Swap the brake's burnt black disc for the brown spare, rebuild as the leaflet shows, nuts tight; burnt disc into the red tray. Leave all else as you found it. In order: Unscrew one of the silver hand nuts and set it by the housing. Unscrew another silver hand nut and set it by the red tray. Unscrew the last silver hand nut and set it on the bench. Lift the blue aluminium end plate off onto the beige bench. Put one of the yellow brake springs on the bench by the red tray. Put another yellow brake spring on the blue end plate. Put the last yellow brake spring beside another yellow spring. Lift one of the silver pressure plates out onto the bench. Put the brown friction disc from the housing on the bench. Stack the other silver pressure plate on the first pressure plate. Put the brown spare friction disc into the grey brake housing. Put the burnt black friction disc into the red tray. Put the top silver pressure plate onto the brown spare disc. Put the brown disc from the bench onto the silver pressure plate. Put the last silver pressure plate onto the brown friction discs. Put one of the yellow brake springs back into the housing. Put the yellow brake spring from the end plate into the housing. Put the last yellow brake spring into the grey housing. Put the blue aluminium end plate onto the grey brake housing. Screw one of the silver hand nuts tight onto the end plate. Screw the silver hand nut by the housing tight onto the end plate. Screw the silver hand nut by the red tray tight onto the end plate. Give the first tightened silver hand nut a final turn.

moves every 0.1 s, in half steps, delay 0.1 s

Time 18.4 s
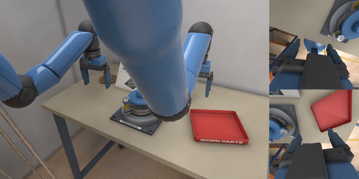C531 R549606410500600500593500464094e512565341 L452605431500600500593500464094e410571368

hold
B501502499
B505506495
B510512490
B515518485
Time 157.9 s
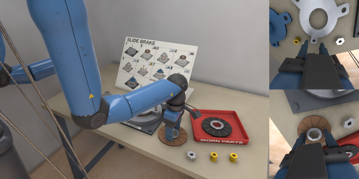C531 R529646396500600500554500584067e464578351 L434638455500600500547500412041e367578411

hold
R500500500500500500460
R500500500500500500460
R500500500500500500460
hold
R500498500500500500460
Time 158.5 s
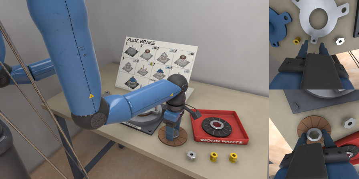C531 R529646396500600500554500584054e464578351 L434638455500600500547500412041e367578411

R500498500500500500490
R500496500500500500490
R500484500500500500490
R499470502
R497456501
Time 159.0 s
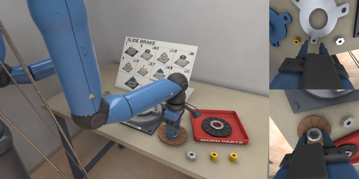C531 R529644396500600500554500584054e464578351 L434638455500600500547500412041e367578411

R496444500
R484438499
R466438502
R438436508
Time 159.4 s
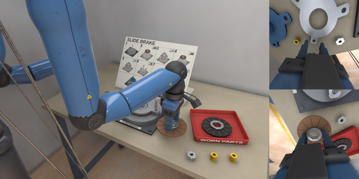C531 R527632396500600500554500584054e462578350 L434638455500600500547500412041e367578411

R418436514
R413440526 L498498499
R416446539
R429454552
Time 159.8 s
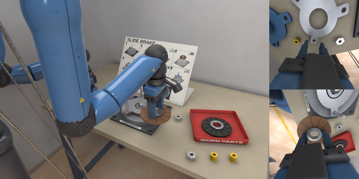C531 R510619400501600500554500584054e456578344 L434638455500600500547500412041e367578411

R443466564
R462480580
R477492589
R491498593
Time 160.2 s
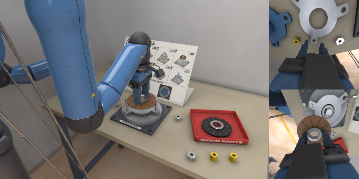C531 R498613415500600500554500584054e460578347 L434638455500600500547500412041e367578411

R500500590
R505506571
R506516546
R505532522
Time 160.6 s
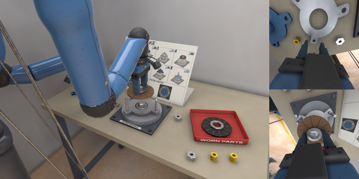C531 R499614432500600499554501584054e467577361 L434638455500600500547500412041e367578411

R501548506
R500552500
R499548497
R500530500
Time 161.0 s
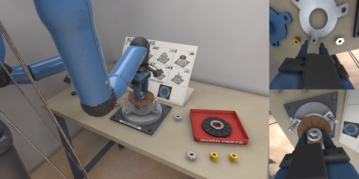C531 R499625434500600500554500584054e467577362 L434638455500600500547500412041e367578411

R500510500
hold
hold
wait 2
R500500500
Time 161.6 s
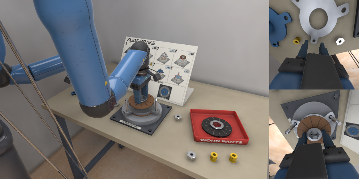C531 R499628434500600500554500584054e467577361 L434638455500600500547500412041e367578411

R499504502
R499508502
R500510500
R501512498
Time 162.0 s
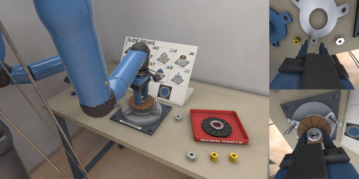C531 R499629434500600500554500584054e467577362 L434638455500600500547500412041e367578411

R500514500
R498514499
R500512500
R500508500
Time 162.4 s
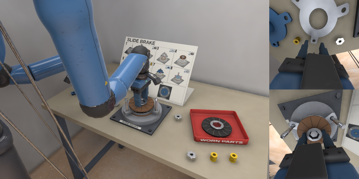C531 R499633434500600500554500584054e467578361 L434638455500600500547500412041e367578411

R500504500
hold
hold
R498500499500500500513
hold
